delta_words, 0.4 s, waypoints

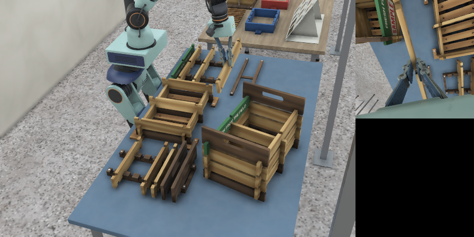R 147 867 1495, 15 99 -7, -93 16 34, 11. Base. Camera 1944, -4 61 79, 100 7 0

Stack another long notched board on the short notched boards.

R left 117 down 81 near 56 tipaway 2 tipleft 7 close 10 B500500500
